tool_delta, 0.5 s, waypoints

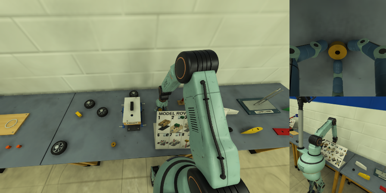R 136 746 449, 0 100 0, -90 0 44, 39, tips 0 -28 146, 24 14 145, -23 13 145. Base. Camera 767, 0 78 62, 100 0 0

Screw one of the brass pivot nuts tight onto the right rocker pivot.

R500500502500500500497t500503501i498499501m500500501
